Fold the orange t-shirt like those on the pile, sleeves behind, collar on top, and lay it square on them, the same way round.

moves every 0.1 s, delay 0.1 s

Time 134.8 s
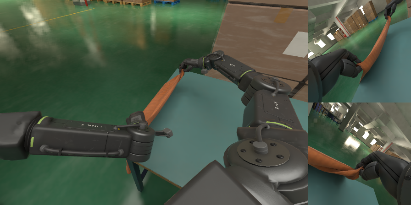C546 R541605419462590519430458558000t507544600i519544605m502551608r490540602l477542592e584566326 L490605326508595530532526409000t513455599i518448606m502457604r489458603l477457592e425545274 E465545

B495497500
B494497500
B494497500
B493497500
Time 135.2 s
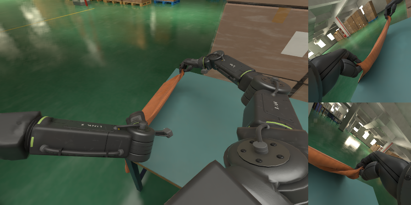C546 R541605419462590519430458558000t507544600i519544605m502551608r490540603l477542592e584566326 L491605326508595530532526409000t513455599i518448606m502457604r489458603l477457592e425545274 E465545

B493497500
B492496500
L500499498 B492496500
B492496500
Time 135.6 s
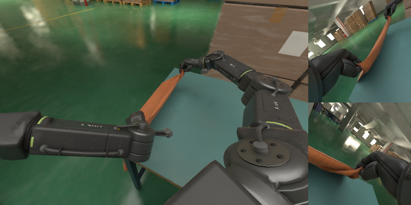C546 R541605419462590519430458558000t507544600i519544605m502551608r490540603l477542592e584566326 L491605326508595530532526409000t513455599i518448606m502457604r489458603l477457592e425545274 E465545

B491496500
B491495500
B491495500
B490495500
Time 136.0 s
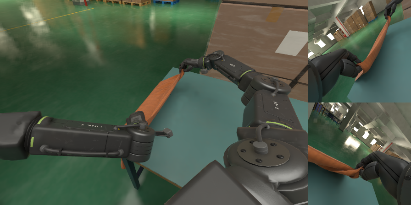C546 R541605419462590519430458558000t507544600i519544605m502551608r490540603l477542592e584566326 L491605326508595530532526409000t513455599i518448606m502457604r489458603l477457592e425545274 E465545

B489495500
B489495500
B489495500
B489495500
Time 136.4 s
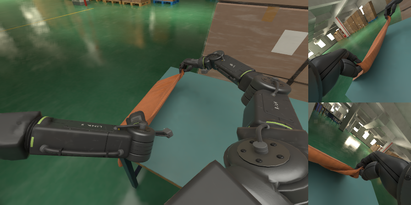C546 R541605419462590519430458558000t507544600i519544605m502551608r490540603l477542592e584566326 L491605326508595530532526409000t513455599i518448606m502457604r489458603l477457592e425545274 E465545

B489494500
B488494499
B488494499
B488494500
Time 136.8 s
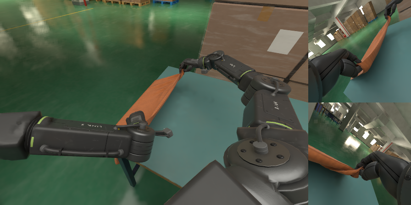C546 R541605419462590519430458558000t507544600i519544605m502551608r490540603l477542592e584566326 L491605326508595530533526409000t513455599i518448606m502457604r489458603l477457592e425545274 E465545

B487494500
B486494500
B487493500
B487493500
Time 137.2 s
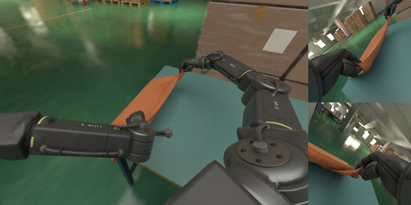C546 R541605419462590519430458558000t507544600i519544605m502551608r490540602l477542592e584566326 L491605326508595530532526409000t513455599i518448606m502457604r489458603l477457592e425545274 E465545

B486493500
B485493500
B486493500
B486493500
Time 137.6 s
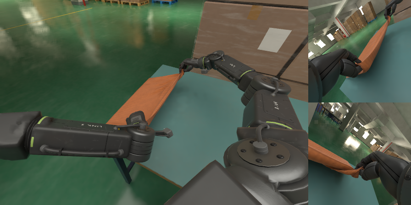C546 R541605419462590519430458558000t507544600i519544605m502551608r490540602l477542592e584566326 L491605326508595530532526409000t513455599i518448606m502457604r489458603l477457592e425545274 E465545

B485493500
B485493500
B485493500
B484492500
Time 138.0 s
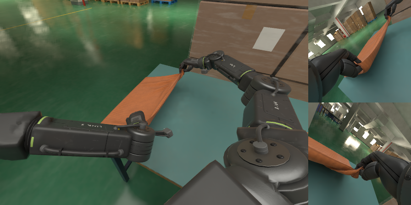C546 R541605419462590519430458558000t507544600i519544605m502551608r490540602l477542592e584566326 L491605326508595530533526409000t513455599i518448606m502457604r489458603l477457592e425545274 E465545

B484492500
B484492500
B484492499
B484492500
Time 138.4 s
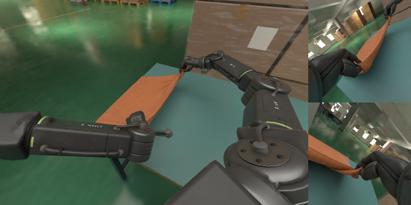C546 R541605419462590519430458558000t507544600i519544605m502551608r490540602l477542592e584566326 L491605326508595530532526409000t513455599i518448606m502457604r489458603l477457592e425545274 E465545

B484492500
B484492500
B484492500
B484492500
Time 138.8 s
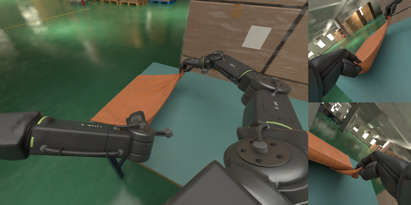C546 R541605419462590519430458558000t507544600i519544605m502551608r490540603l477542592e584566326 L491605326508595530532526409000t513455599i518448606m502457604r489458603l477457592e425545274 E465545

B483492500
B483492500
B483492500
B484492499
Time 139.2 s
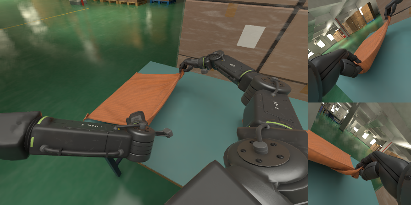C546 R541605419462590519430458558000t507544600i519544605m502551608r490540602l477542592e584566326 L491605326508595530533526409000t513455599i518448606m502457604r489458603l477457592e425545274 E465545

B484492500
B483492500
B483492500
B483492500
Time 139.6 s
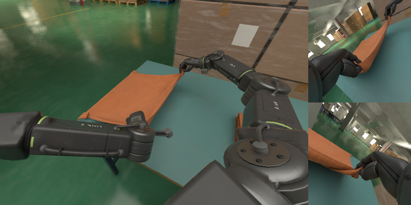C546 R541605419462590519430458558000t507544600i519544605m502551608r490540603l477542592e584566326 L491605326508595530532526409000t513455599i518448606m502457604r489458603l477457592e425545274 E465545

B484492500
B483492500
B483492500
B483492500
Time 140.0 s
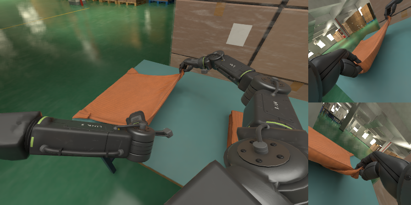C546 R541605419462590519430458558000t507544600i519544605m502551608r490540603l477542592e584566326 L491605326508595530532526409000t513455599i518448606m502457604r489458603l477457592e425545274 E465545

B484492500
B484492500
B484492500
B484492499
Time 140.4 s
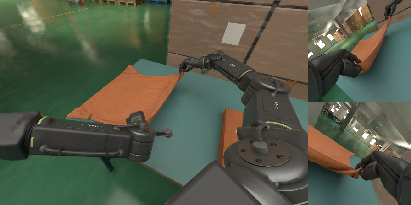C546 R541605419462590519430458558000t507544600i519544605m502551608r490540602l477542592e584566326 L491605326508595530532526409000t513455599i518448606m502457604r489458603l477457592e425545274 E465545

B484492499
B484492500
B484492500
B485493500
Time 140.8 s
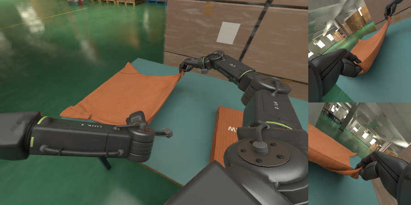C546 R541605419462590519430458558000t507544600i519544605m502551608r490540603l477542592e584566326 L490605326508595530532526409000t513455599i518448606m502457604r489458603l477457592e425545274 E465545

B485493500
B485493500
B485492500
B485492500
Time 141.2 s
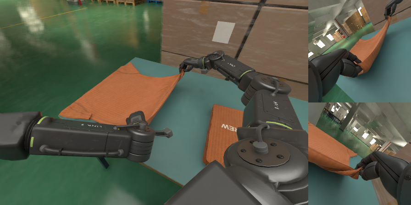C546 R541605419462590519430458558000t507544600i519544605m502551608r490540602l477542592e584566326 L491605326508595530533526409000t513455599i518448606m502457604r489458603l477457592e425545274 E465545

B485493500
B485493500
B486493500
B486493500
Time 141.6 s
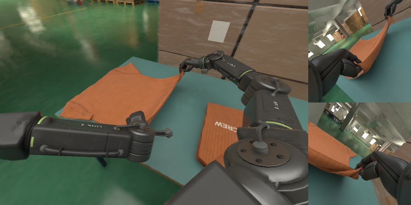C546 R541605419462590519430458558000t507544600i519544605m502551608r490540603l477542592e584566326 L490605326508595530532526409000t513455599i518448606m502457604r489458603l477457592e425545274 E465545

B487494500
B487494500
B487493500
B487493500
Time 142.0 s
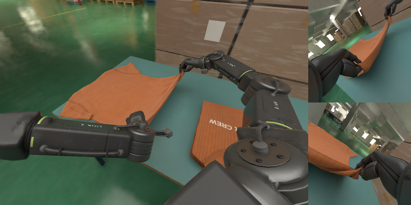C546 R541605419462590519430458558000t507544600i519544605m502551608r490540602l477542592e584566326 L490605326508595530532526409000t513455599i518448606m502457604r489458603l477457592e425545274 E465545

B487494500
B488494500
B488494500
B488495500
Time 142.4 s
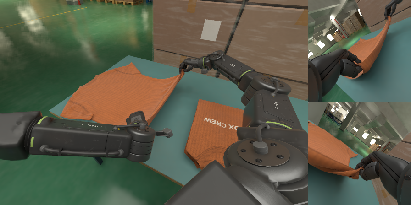C546 R541605419462590519430458558000t507544600i519544605m502551608r490540602l477542592e584566326 L490605326508595530532526409000t513455599i518448606m502457604r489458603l477457592e425545274 E465545

B489495500
B489495500
B489495500
B490495499
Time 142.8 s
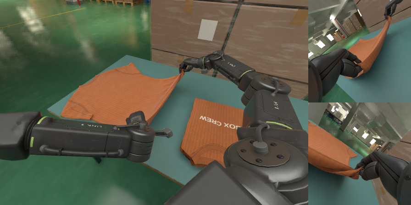C546 R541605419462590519430458558000t507544600i519544605m502551608r490540603l477542592e584566326 L490605326508595530532526409000t513455599i518448606m502457604r489458603l477457592e425545274 E465545

B491495499
B491495500
B490495500
B491496500
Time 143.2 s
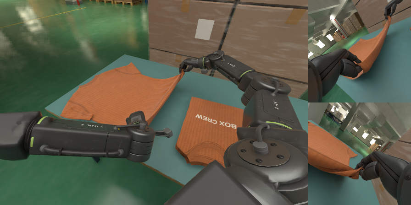C546 R541605419462590519430458558000t507544600i519544605m502551608r490540602l477542592e584566326 L490605326508595530532526409000t513455599i518448606m502457604r489458603l477457592e425545274 E465545

B492496500
B492496500
L499500499 B492496500
B493497500
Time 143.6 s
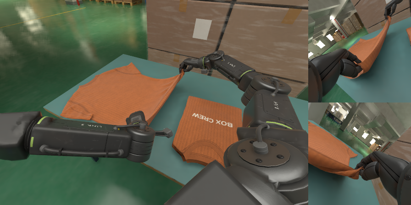C546 R541605419462590519430458558000t507544600i519544605m502551608r490540603l477542592e584566326 L491605326508595530532526409000t513455599i518448606m502457604r489458603l477457592e425545274 E465545

B494497500
B494497500
B494497500
B494497500
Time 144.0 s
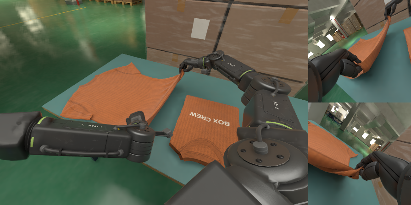C546 R541605419462590519430458558000t507544600i519544605m502551608r490540602l477542592e584566326 L490605326508595530532526409000t513455599i518448606m502457604r489458603l477457592e425545274 E465545

B495497500
B495498500
B496498500
B496498500
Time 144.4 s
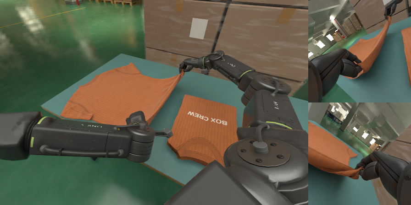C546 R541605419462590519430458558000t507544600i519544605m502551608r490540602l477542592e584566326 L490605326508595530532526409000t513455599i518448606m502457604r489458603l477457592e425545274 E465545

B497498500
B497499500
hold
B498499500
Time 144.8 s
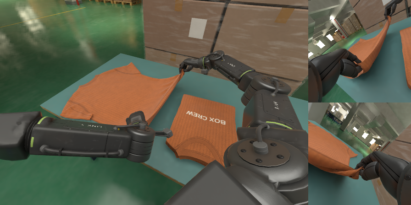C546 R541605419462590519430458558000t507544600i519544605m502551608r490540603l477542592e584566326 L490605326508595530532526409000t513455599i518448606m502457604r489458603l477457592e425545274 E465545

hold
hold
hold
hold
